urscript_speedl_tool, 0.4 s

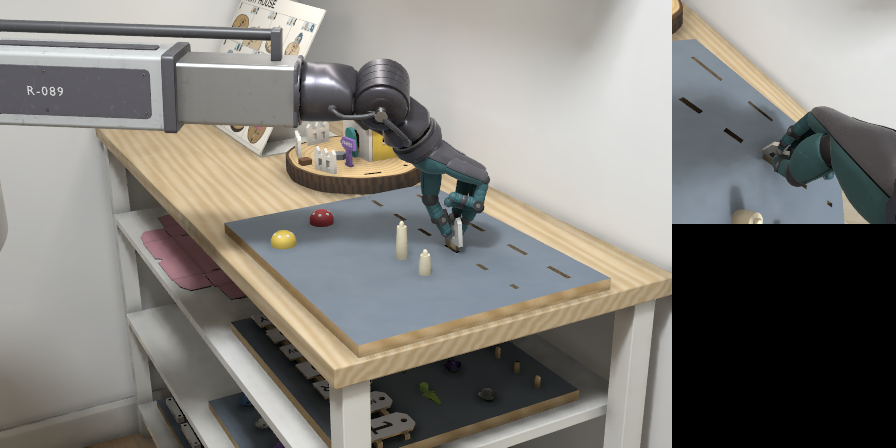R 144 455 1166, 1 100 0, 90 -1 44, 0, tips 15 40 122, 24 56 121, 6 53 123, -8 29 71, -16 30 62. Base. Camera 505, -1 36 93, 100 3 0

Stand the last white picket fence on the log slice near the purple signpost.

speedl(in_tool([0.121, 0.017, -0.057, 0.00, 0.02, 0.53]), a=5)
rq_move(255)
set_thumb([-0.001, 0.005, -0.002])
set_index([0.000, -0.004, 0.000])
set_middle([0.000, 0.000, 0.000])
set_ring([0.001, -0.001, -0.011])
set_little([-0.003, 0.002, -0.005])
set_base([0.000, 0.000, 0.000])
